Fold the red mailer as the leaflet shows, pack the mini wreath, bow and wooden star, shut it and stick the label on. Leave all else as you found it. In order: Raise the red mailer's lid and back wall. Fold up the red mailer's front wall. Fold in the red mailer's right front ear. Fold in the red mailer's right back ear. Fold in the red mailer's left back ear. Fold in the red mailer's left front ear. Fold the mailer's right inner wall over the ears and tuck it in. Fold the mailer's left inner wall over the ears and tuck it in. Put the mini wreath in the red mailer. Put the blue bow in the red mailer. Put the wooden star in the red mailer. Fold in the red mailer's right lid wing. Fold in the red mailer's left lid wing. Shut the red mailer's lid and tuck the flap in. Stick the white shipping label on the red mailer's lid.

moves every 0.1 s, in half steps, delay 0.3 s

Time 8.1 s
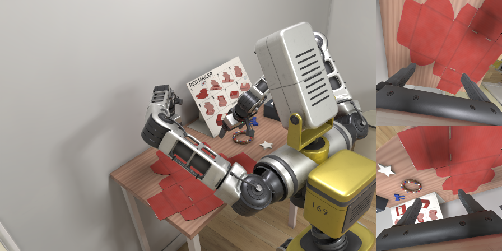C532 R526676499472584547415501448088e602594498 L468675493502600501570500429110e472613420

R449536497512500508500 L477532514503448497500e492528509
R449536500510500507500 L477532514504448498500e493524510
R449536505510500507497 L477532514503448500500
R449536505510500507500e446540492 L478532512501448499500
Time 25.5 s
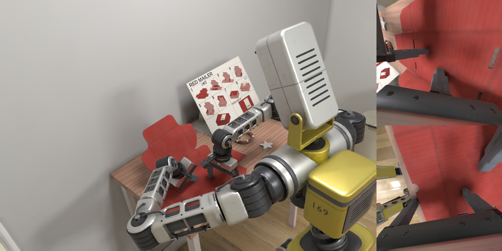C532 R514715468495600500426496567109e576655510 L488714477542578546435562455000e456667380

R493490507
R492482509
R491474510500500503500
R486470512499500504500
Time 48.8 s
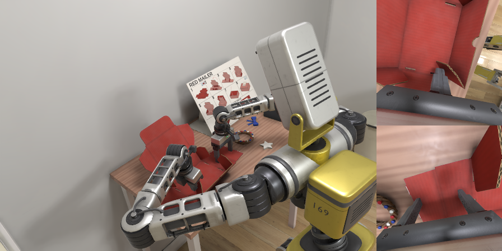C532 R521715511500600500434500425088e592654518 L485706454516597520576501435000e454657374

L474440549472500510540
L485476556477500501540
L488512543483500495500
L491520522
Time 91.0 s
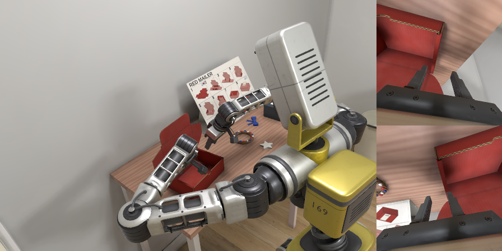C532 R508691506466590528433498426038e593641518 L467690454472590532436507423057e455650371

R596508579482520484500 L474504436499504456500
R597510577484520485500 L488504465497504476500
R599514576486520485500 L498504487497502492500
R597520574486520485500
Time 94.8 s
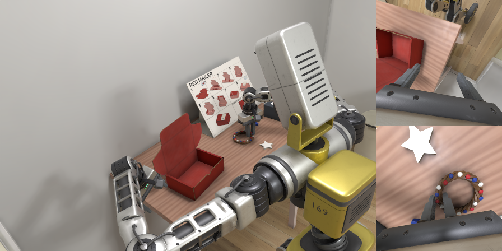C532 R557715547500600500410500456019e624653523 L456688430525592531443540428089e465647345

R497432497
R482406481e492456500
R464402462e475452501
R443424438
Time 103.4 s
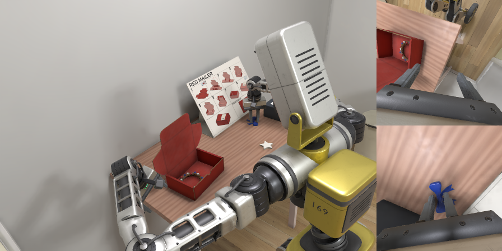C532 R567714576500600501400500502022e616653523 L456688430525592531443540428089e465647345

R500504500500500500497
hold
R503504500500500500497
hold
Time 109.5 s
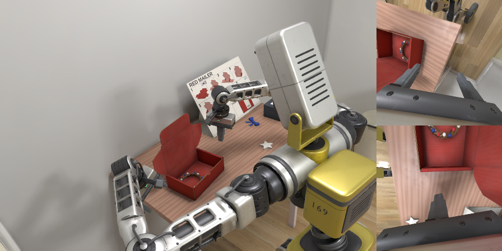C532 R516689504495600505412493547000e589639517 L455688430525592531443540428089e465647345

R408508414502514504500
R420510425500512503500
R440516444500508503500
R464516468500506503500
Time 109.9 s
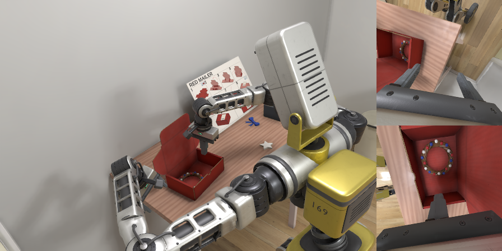C532 R499689487494600506417492555000e569639503 L455688430525592531443540428089e465647345

R485508487
hold
hold
hold
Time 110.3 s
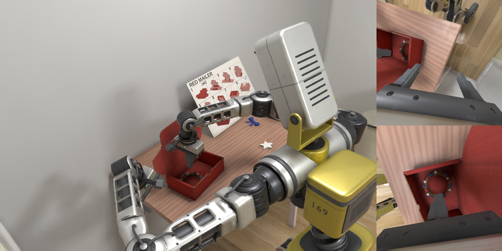C532 R484692472493600507422490562000e557640489 L455688430525592531443540428089e465647345

R523496526500494500509
R549492550499488499520
R572488573500482497500
R582486582500480497509
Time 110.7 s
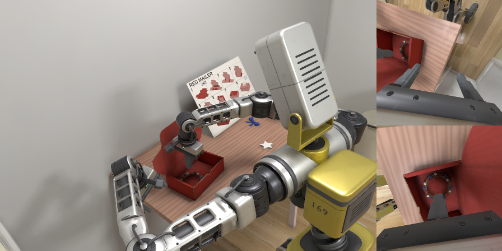C532 R483693472492599507423490562000e556640489 L455688430525592531443540428089e465647345

R585486590500478497500
R586490593498476496505
R583496593498474496500
R580500594498474496500
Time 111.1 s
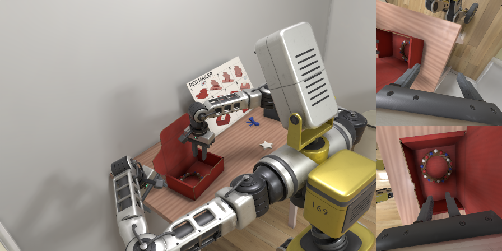C532 R497690486493600506416490553029e569639504 L455688430525591531443540428089e465647345

R580500596500474497500
R579502598501474496504e579498528
R576504598500472494500
R575504599498472496500
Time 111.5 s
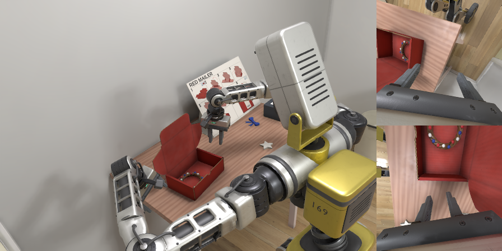C532 R514689506494600504407493536034e589640517 L455688430525591531443540428089e465647345

R575506599500472497500
R575506599500472497500
R575508599501470496500
R573510601501470496500
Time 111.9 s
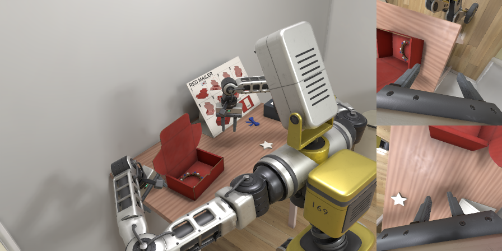C532 R531690527495600502402495517038e605640522 L455688430525592531443540428089e465647345

R573510601500470497500
R573512601498470496500
R573516598501470496500
R568522591501472496500
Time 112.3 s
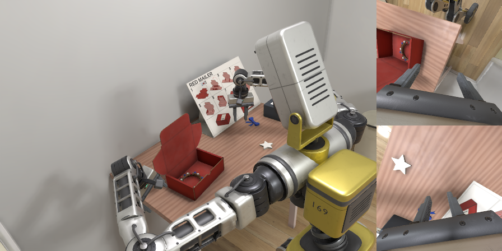C532 R547691549497600502400497495038e616642523 L455688430525592531443540428089e465647345

R550534567500480497500
R526542537501488499500
R508530515
hold
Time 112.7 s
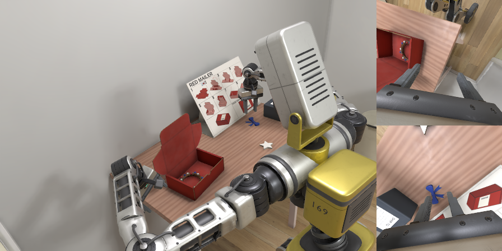C532 R563695570499600500403499474038e618644523 L455688430525592531443540428089e465647345

hold
hold
hold
R500530503
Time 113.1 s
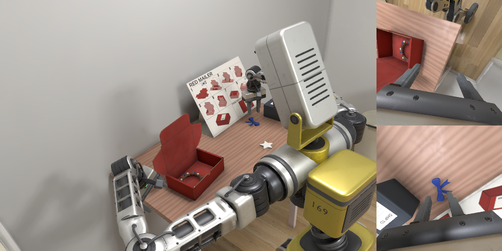C532 R567701575500600501405500469038e617647523 L455688430525592531443540428089e465647345

R502558504497498500500
R502564504
R500550503500500500493
R500534500
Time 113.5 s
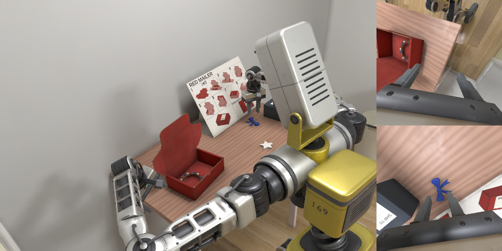C532 R566703575500600501405500469038e617648523 L455688430525592531443540428089e465647345

R501520499
hold
R500502500
hold
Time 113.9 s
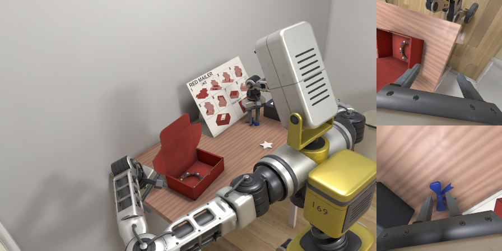C532 R567714576500600500405500469031e615653523 L455688430525592531443540428089e465647345

hold
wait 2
R500502500500500500485
hold
hold
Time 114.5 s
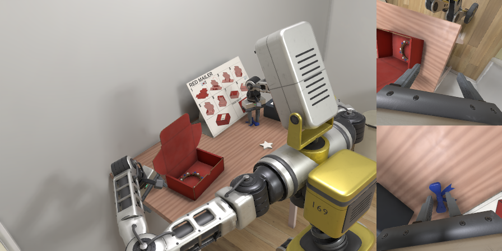C532 R567715576500600500405500469031e616653523 L455688430525592531443540428089e465647345

hold
R503504500500500500493
hold
hold
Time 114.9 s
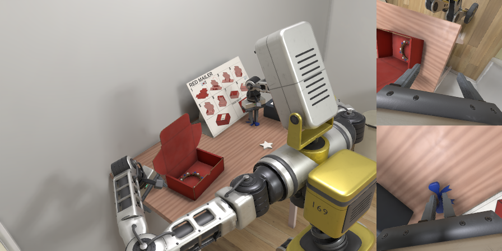C532 R566715576500600500405500469016e616653523 L455688430525592531443540428089e465647345

hold
R501496501
R501486501
R501468501
R500446500500500500497
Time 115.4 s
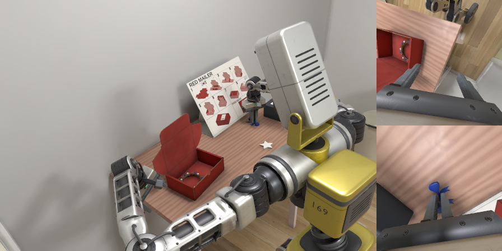C532 R566714575499600500405499469010e616653523 L455688430525592531443540428089e465647345

R500438500
R500446500500500500508
R500466500
R500486500
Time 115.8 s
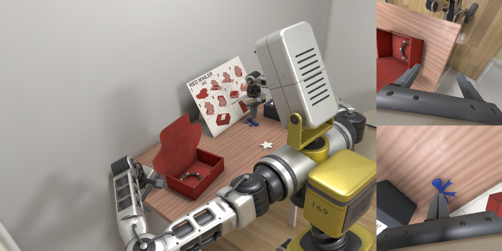C532 R567708576500600500405500469001e616650523 L455688430525592531443540428089e465647345

hold
hold
R500504500500524500513
R499506499500552500534
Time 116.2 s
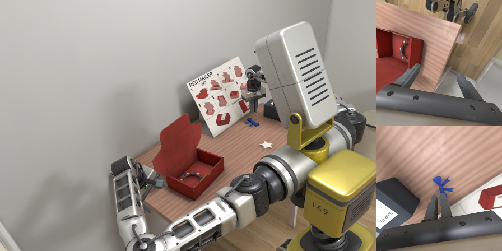C532 R567700576500600500405500469008e616647523 L455688430525592531443540428089e465647345

R499510499500572500500
R499510499500584500520
R499512499500590500500
R497512500500592500520
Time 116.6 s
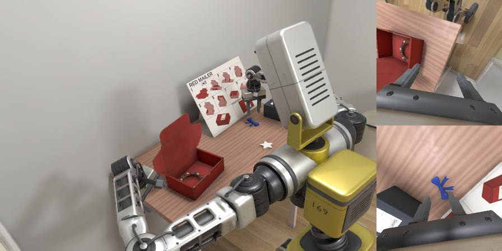C532 R566701575500600500400500493042e616647523 L455688430525592531443540428089e465647345

R497516500500592500500
R499520499500590500514
R499538499500578500500
R499552499500562500500
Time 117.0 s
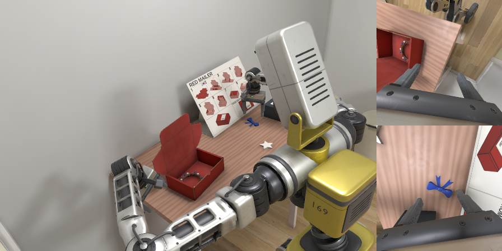C532 R566704575500600500417500556082e616648523 L455688430525592531443540428089e465647345

R500546500500536500500
R500528500500512500492
R499516499
R499510499
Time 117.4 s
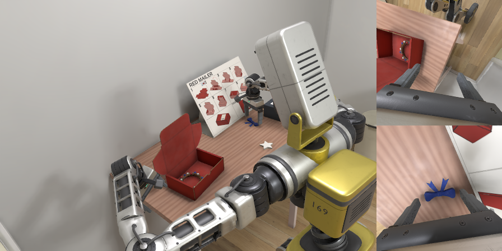C532 R566712575500600500457500590096e615652523 L455688430525592531443540428089e465647345

R500504500500500500500
hold
hold
R500500500500500500497
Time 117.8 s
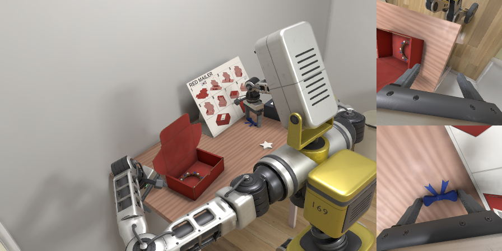C532 R566715575500600500458500591088e615654523 L455688430525592531443540428089e465647345

R500500500500500500496
hold
R500500500500500500497
hold
R500500500500500500497
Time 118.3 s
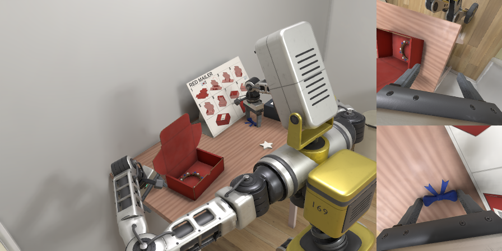C532 R566715575500600500459500591084e615654523 L455688430525592531443540428089e465647345

hold
R500500500500500500497
hold
R500500500500500500497
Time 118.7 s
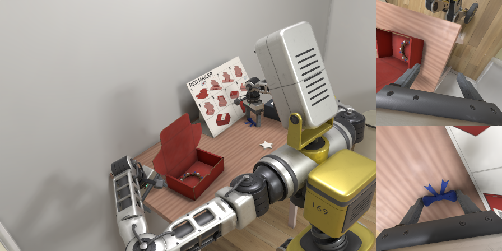C532 R566715575500600500459500591078e615654523 L455688430525592531443540428089e465647345

hold
R500500500500500500497
hold
R500500500500500500497
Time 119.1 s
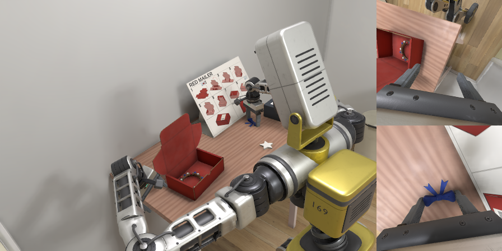C532 R566715575500600500459500591072e615654523 L455688430525592531443540428089e465647345

hold
hold
R500494500
R500482500
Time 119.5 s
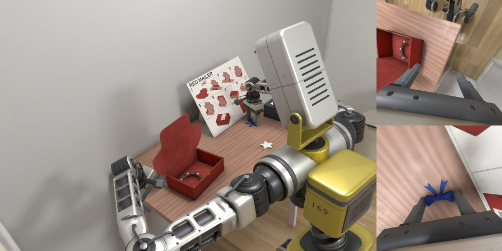C532 R566715575500600500459500591066e615654523 L455688430525592531443540428089e465647345

R499462499
R498442493
R495432488
R493438481
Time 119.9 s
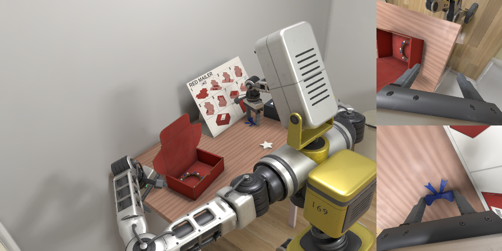C532 R566713575500600500459500591066e615653523 L455688430525592531443540428089e465647345

R495458482
R497480492
hold
hold
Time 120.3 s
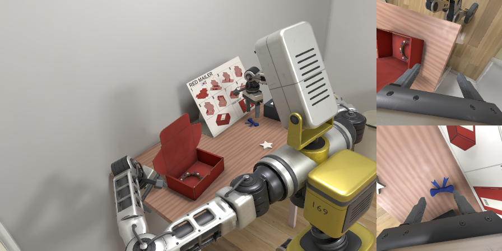C532 R564700572500600500459500591066e617647523 L455688430525592531443540428089e465647345

hold
R503524511500502500528
R507548522
R505560518500502500500
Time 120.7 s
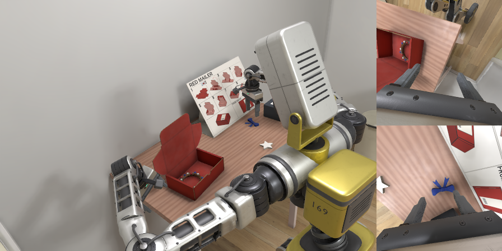C532 R564698571500600500459500591066e618646523 L455688430525592531443540428089e465647345

R502560507
R500550500
R500536500500500500494
R499522501
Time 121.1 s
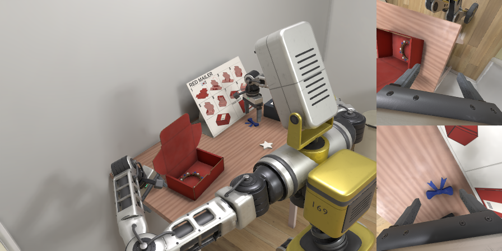C532 R565708575500600500460500592094e616650523 L455688430525592531443540428089e465647345

R500514500
hold
hold
hold
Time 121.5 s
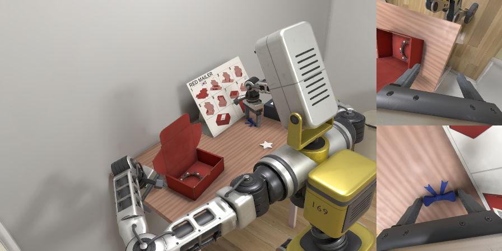C532 R565715575500600500460500592088e615654523 L455688430525592531443540428089e465647345

R500500500500500500485
hold
hold
hold
hold
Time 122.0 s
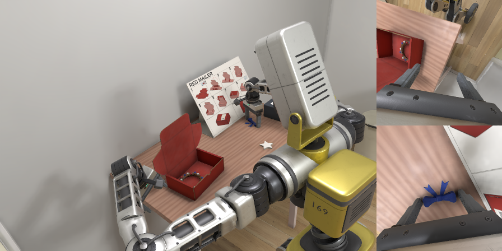C532 R565716575500600500460500592075e615654523 L455688430525592531443540428089e465647345

hold
R500492500
R500482500
R500468500
R499460499
R498456496
R498462493
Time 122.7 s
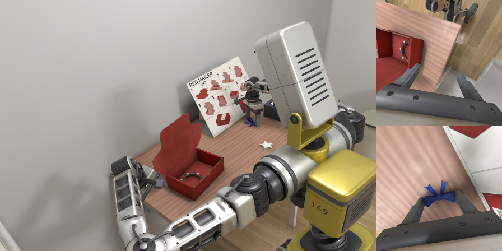C532 R565714575500600500460500592073e615653523 L455688430525592531443540428089e465647345

R500478494
hold
hold
R500500500
